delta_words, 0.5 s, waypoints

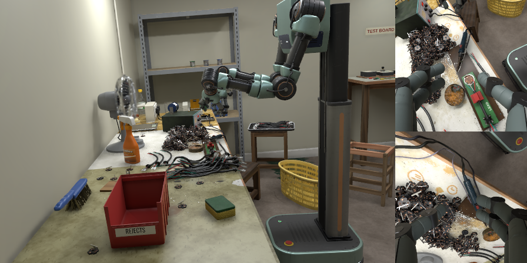R 94 366 1937, -15 98 -13, 58 -2 -81, 42, tips 0 -30 145, 12 29 146, -12 29 147. L 48 294 1668, 2 71 71, 85 37 -39, 47, tips 0 33 145, 12 -31 146, -12 -31 146. Base. Camera 502, -2 23 97, 100 7 0

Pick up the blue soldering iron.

R left 7 down 56 near 35 tipnear 3 ccw 22 tipright 11 close 1t500500500i500500500m500499500 L left 2 down 3 away 4 tipaway 10 cw 22 tipleft 6t500500500i500500500m500500500 B500500500
